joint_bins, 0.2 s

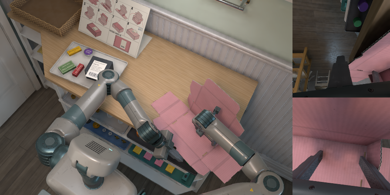R joints 92 46 -90 121 -104 91 -88, 578 -233 877, 25 -8 -96, -31 -95 0, 102. L joints 79 10 -88 129 -127 69 49, 404 -186 872, 18 -61 -77, 96 28 0, 0. Torso joints 599. Base. Camera -109 -291 2224, 45 27 -85, 54 -84 2

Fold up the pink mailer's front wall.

128 128 128 128 128 128 128 203 134 140 133 121 145 118 107 2 128 128 128 128
